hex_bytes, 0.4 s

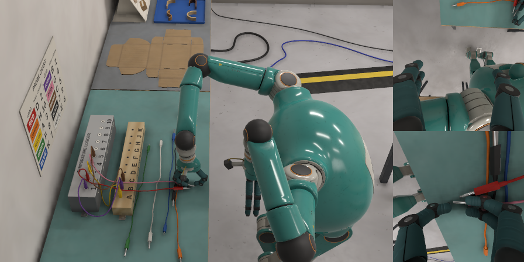R -16 1436 1225, 9 100 -1, -98 9 19, 22, tips 0 -20 130, 12 19 131, -12 19 131. L 161 1099 913, 0 100 0, 4 0 100, 126, tips 0 75 145, 12 -74 147, -12 -74 147. Base. Camera 1449, 0 69 73, 100 0 0

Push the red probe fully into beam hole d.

5ED805814800800800D20800800800800800800800800800800800800800800800000800800800800800800800800800800800800
